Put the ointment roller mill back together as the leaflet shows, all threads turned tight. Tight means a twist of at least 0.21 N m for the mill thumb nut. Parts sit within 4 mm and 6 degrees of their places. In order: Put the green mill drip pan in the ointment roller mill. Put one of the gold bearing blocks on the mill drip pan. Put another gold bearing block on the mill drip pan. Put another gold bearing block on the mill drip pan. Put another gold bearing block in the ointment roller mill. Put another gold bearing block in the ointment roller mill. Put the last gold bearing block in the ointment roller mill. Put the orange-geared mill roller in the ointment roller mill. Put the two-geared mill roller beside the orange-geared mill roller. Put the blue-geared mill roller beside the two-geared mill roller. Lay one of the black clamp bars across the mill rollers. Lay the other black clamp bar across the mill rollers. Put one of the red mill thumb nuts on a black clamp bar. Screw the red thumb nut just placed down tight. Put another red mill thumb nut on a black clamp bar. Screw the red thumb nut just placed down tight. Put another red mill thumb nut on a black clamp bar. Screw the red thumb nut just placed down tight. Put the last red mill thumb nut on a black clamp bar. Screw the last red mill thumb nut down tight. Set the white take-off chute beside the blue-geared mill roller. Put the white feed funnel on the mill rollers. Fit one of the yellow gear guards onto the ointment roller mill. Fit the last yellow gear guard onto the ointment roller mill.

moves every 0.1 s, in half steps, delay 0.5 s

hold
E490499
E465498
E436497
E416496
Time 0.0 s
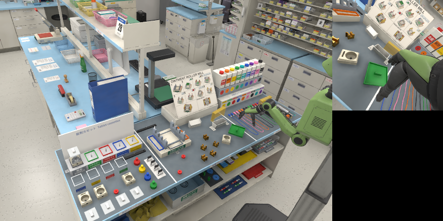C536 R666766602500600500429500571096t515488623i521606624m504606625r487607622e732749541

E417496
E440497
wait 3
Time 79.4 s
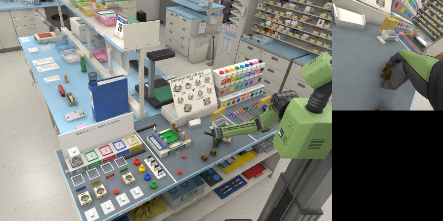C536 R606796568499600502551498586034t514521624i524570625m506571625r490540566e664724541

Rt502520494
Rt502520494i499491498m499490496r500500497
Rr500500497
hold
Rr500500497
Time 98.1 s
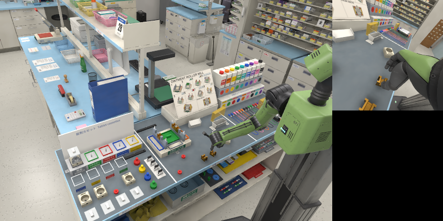C536 R598781545488598519573496569041t514519624i524575625m506575625r490541566e653717537

R499534503493490498500
R499546504491492499500
R501550502492494501500
R500544500494498500500
R499534498496502499500
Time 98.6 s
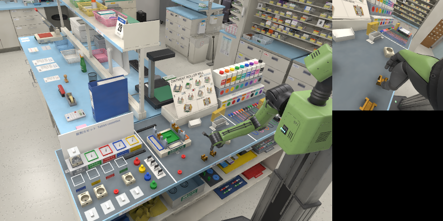C536 R598782545488598517571497570041t514519624i524575625m506575625r490541566e653717537

R499524498
R500512500
hold
hold
Rt501509500i500492500m500492500
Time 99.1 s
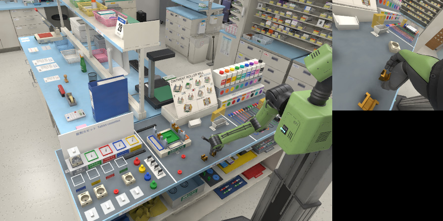C536 R598793545488599510567501574041t514519624i524575625m506575625r490541566e653718534

Rt501513500i500488500m500489500
Rt500512500i500488500m500488500
Rt500511500i500489500m500489500
Rt500502499i499500499m500500499
R499502498t501510496i499498498m500498498r500500498
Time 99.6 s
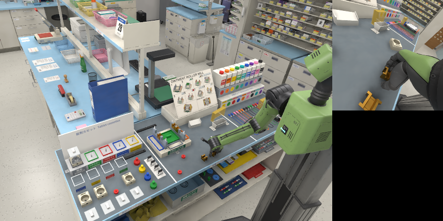C536 R598796545489599509568501573039t515520624i524574625m506574625r490541566e652719533

Rt502518493i498495497m500495496r500500497
Rt502518494i499492498m500493497
Rt502517495i499490498m499491497r500500497
Ri499490497r500500497
hold
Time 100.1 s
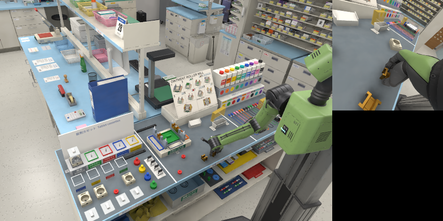C536 R598796545488599509568501573022t515528624i524565625m506565625r490541566e652719533

Rr500500497
hold
R500492500
R500478500503500501500r500501497
R497464503504498501500
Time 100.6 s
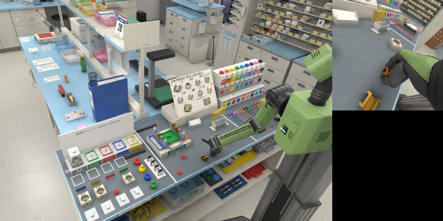C536 R598796545488599509568501573020t515530624i524564625m506565624r490541561e652719533

R489454512508496497500
R472452529511496494500m500492497r500501499
R447452548513494495500
R431454558513496495500
R427454564513500494500
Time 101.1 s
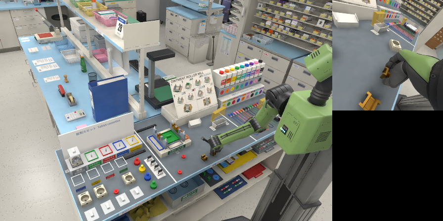C536 R598793545488599510568501574020t515530624i524564625m506565625r490541557e652719534

R429454563513504494500
R429452563511508494500
R428450561509510495500
R430446560507514495500
R430444560503518497500
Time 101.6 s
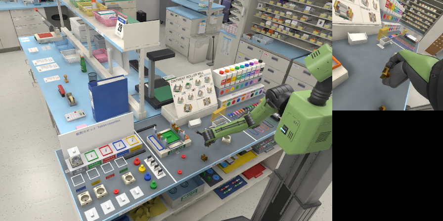C536 R584780558492598521565489575020t515530624i524564625m506565625r490543556e640715540

R433442562501522497500
R437438562497522499500
R441434561492524501500
R445428561489524504500
R451424561488524508500
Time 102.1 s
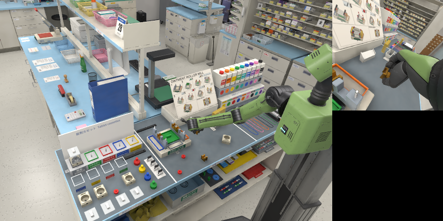C536 R565767575500596527572481567020t515530624i524564625m506565625r490543556e618709542

R465430557487520511500
R477440548489518512500
R487458534493512511500
R495480515
R499494503
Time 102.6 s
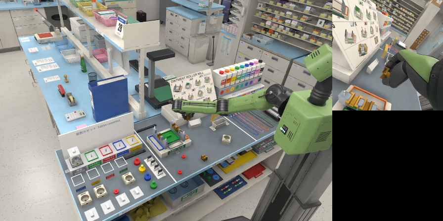C536 R550749591503598519586487550020t515530624i524564625m506565625r490543556e594692543

hold
Rt501518494r500501500
B504500503
B516500511
B532501522
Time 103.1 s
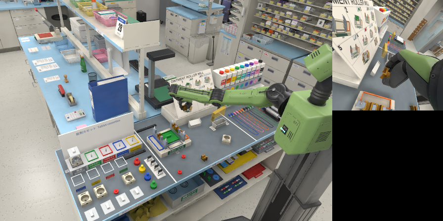C536 R546740599498599513590496543020t515530624i524564625m506565625r490543556e587682545

R489502493 B546501531
B552502534
B551502533
B543501528
B528500517
B511500507
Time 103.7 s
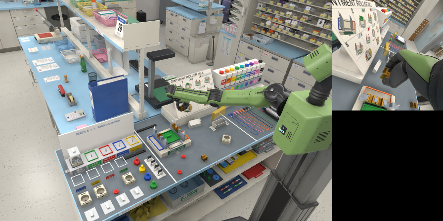C536 R537739594497599513589497546020t515530624i524564625m506565625r490543556e578682540

R512494508
hold
hold
hold
hold
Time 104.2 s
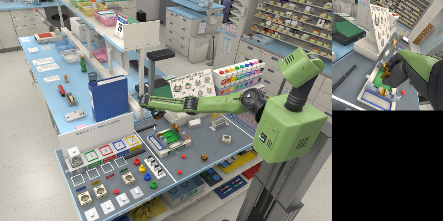C536 R498741569497599513583495555020t515530624i524564625m506565625r490543556e547682522

hold
hold
hold
hold
hold
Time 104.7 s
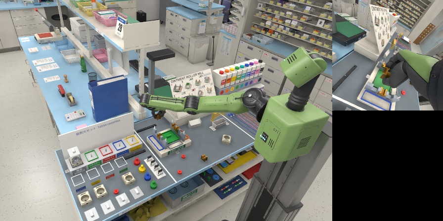C536 R500740570496599513583496555020t515530624i524564625m506565625r490543556e548682522

R500504498
R502516500e500518500
R502534500e500536500
R500548500e500546500
R498552500e500546498
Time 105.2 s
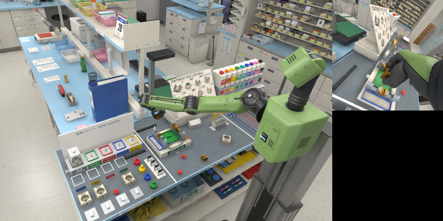C536 R500740570496599513583496555020t515530624i524564625m506565625r490543556e548682522

R498548498e500546498
R500540498e500544500
R500524498e500536502
hold
hold
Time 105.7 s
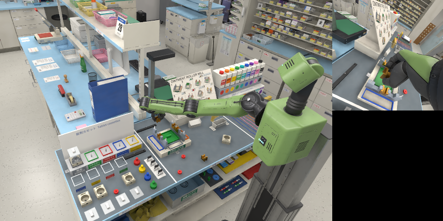C536 R500747570496599513583496555020t515530624i524564625m506565625r490543556e548688522

hold
hold
hold
R500510502498502502500
R500522502499504504500
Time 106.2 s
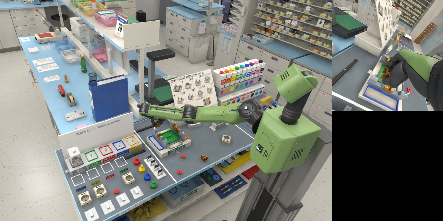C536 R499756570496599513583496555020t515530624i524564625m506565625r490543556e548698522

R502534502499504506500
R502542500
R502536500499500504500e496500491
R502526500499498504500
R502510500
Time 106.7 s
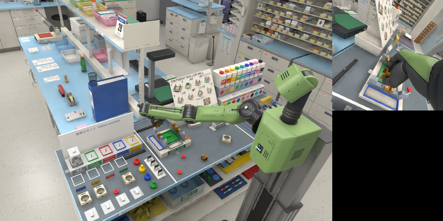C536 R499758570495599512584498554020t515530624i524564625m506565625r490543556e547697522

hold
hold
hold
hold
hold
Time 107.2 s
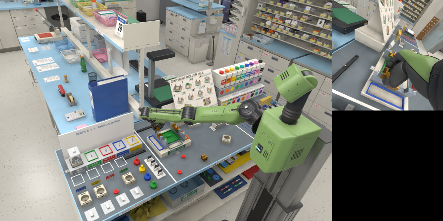C536 R499766570492599512584501554020t515530624i524564625m506565625r490543556e546697520

R500498498
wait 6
Rt503517495
R500500500
R500502500
R500504500
R500504498e500506500
R500504498e500510500
R500506500e500510500
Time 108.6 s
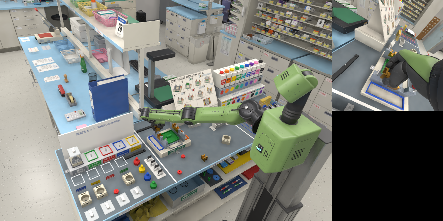C536 R499766570492599512584501554020t515530624i524564625m506565625r490543556e546697519

R500506502e500506500
R502508500e500508500
R500510498e500508500
R500512498e500512498
R498510500e500510500
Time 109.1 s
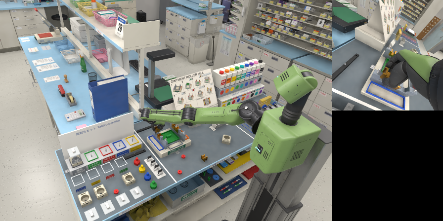C536 R499768570491599512584501554020t516530624i524564625m506564625r490543556e546699519

R500508498e500510500
R500508498e500510500
R500508498e500510500
R500510500e498510500
R498508500e498508500
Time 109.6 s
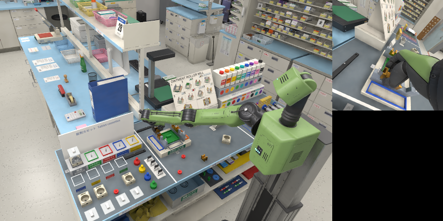C536 R500770570492599512584501554020t516530624i524564625m506565625r490543556e546701519

R500508498e500510500
R500508498e500508500
R500508498e500508500
R500506498e500508500
R500504500e500506500
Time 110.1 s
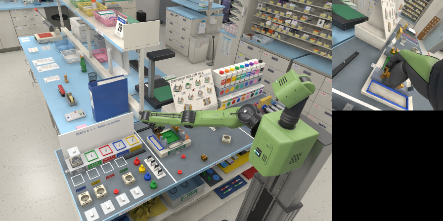C536 R500773570492599512584501554020t515530624i524564625m506565625r490543556e546704519

R500504500e498506500
R500504498e498504500
R500502498t501517495e500504500
R500502498e500502500
Re500502500
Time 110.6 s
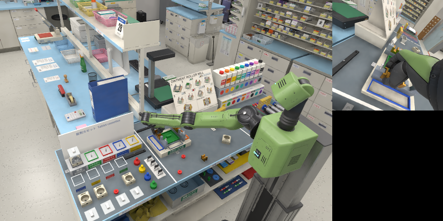C536 R500775570492599512584501554020t515530624i524564625m506565625r490543556e546706519

hold
hold
Rt501514496i499493498m500493497
Rt500505499i500497500m500497499
Rt500499500i500501500m500501500
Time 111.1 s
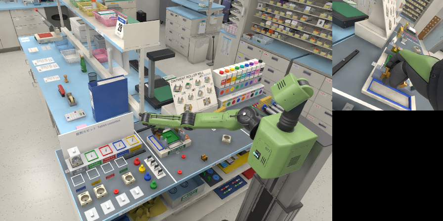C536 R500776570492599512584501554020t515530624i524564625m506565625r490543556e546707519

Rt500498500i500502500m500502500
Rt500497500i500503500m500503500
R500502500t500496500i500504500m500503500
Rt500497500m500503500
Rt500497500i500501500r500499503
Ri500501500r500498506
Rt500498500r500497507
Rr500498506
Rr500499504
